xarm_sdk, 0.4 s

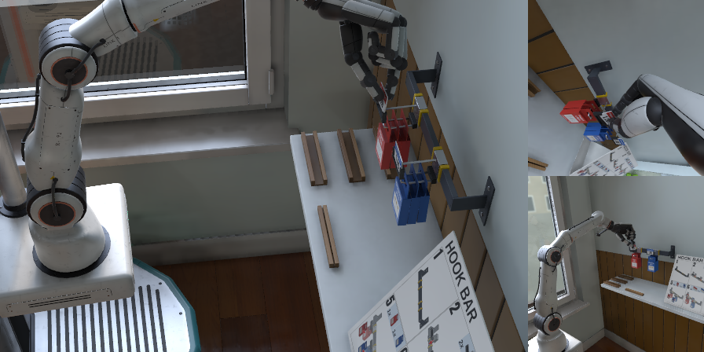R 686 -156 1126, 7 -63 -77, 99 -7 15, 0, tips 21 56 176, 23 74 178, 9 64 89, -15 61 79, -31 59 73. Base. Camera 275 -1226 2085, 12 68 -72, 98 -19 -1
arm.set_servo_cartesian([685.8, -156.0, 1125.6, 169.1, 38.0, 79.3])
arm.set_gripper_position(0)
arm.move_thumb(20.8, 55.8, 175.8)
arm.move_index(23.4, 74.5, 177.8)
arm.move_middle(9.3, 64.4, 89.0)
arm.move_ring(-14.6, 60.9, 79.3)
arm.move_little(-31.0, 59.1, 72.5)
base.move(0.0, 0.0, 0.0)

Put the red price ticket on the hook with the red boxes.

arm.set_servo_cartesian([685.5, -158.0, 1121.1, 169.3, 35.7, 79.4])
arm.set_gripper_position(1)
arm.move_thumb(22.0, 62.2, 174.0)
arm.move_index(24.2, 68.0, 175.8)
arm.move_middle(9.3, 63.7, 89.7)
arm.move_ring(-15.0, 61.5, 78.9)
arm.move_little(-30.2, 58.7, 73.1)
base.move(0.2, 0.1, 0.0)
